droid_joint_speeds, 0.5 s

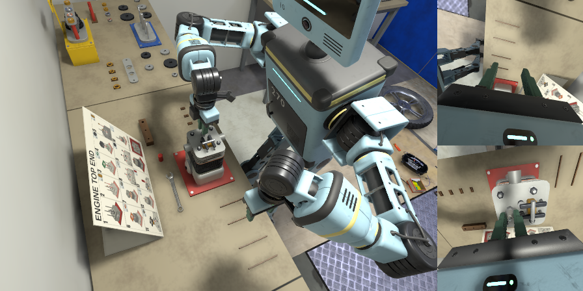R joints 117 17 -86 101 -80 94 -102, 421 -20 232, 0 0 -100, -11 99 0, 16. L joints 115 66 -75 116 -77 108 -37, 401 330 278, 0 0 -100, 100 1 0, 50. Torso joints 469. Base. Camera 653 502 920, -30 -51 -81, -91 40 8

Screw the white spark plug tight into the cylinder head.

[-0.06, -0.01, 0.05, -0.01, -0.04, 0.04, -1.30, 1.00, -0.01, 0.00, -0.01, 0.00, -0.01, -0.01, 0.00, 0.54, 0.003, 0.000, 0.000, 0.000]
